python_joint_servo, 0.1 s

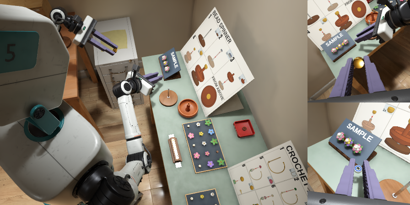R joints 26 -10 -50 87 148 76 53, 581 54 872, 84 -3 -54, -3 -100 0, 18. L joints 24 47 1 105 -89 87 129, 496 245 1004, 35 -71 -61, -93 -33 -15, 24. Torso joints 363. Base. Camera 73 -388 1813, 35 34 -87, 64 -76 -4
right.servo_j([0.452, -0.183, -0.870, 1.520, 2.584, 1.330, 0.930])
right.gripper.move(0.018)
left.servo_j([0.418, 0.813, 0.023, 1.837, -1.555, 1.516, 2.255])
left.gripper.move(0.024)
torso.move(0.363)
base.move(0.000, 0.000, 0.000)

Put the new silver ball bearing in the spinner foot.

right.servo_j([0.420, -0.131, -0.832, 1.711, 2.607, 1.431, 0.836])
right.gripper.move(0.000)
left.gripper.move(0.000)
